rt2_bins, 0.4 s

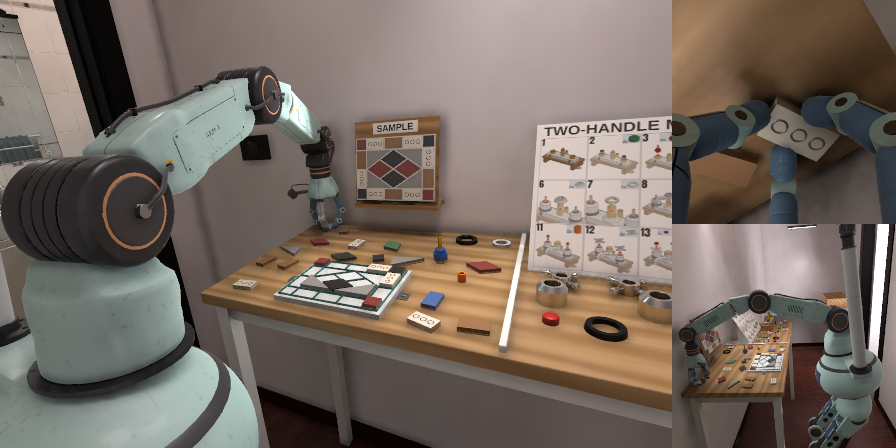R 649 139 16, 1 0 -100, 95 33 1, 25, tips 0 -18 146, 19 10 146, -19 11 146. Base. Camera -230 -426 348, 81 49 -30, 49 -87 -11

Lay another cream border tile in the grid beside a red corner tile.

0 108 113 156 128 129 163 237 128 128 128 127 128 128 128 128 128 128 128 128
